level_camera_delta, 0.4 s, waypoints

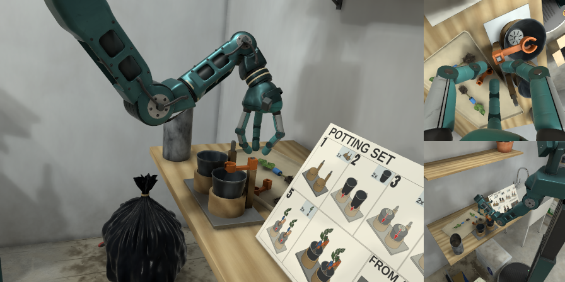R 134 322 919, -1 100 -10, -85 4 52, 28, tips 0 -22 152, 19 11 152, -19 11 152. Base. Camera 1367, 2 32 95, 100 -7 0

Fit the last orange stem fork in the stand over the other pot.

R523532561504445483504t500499500i501501501m499501501 B500500500
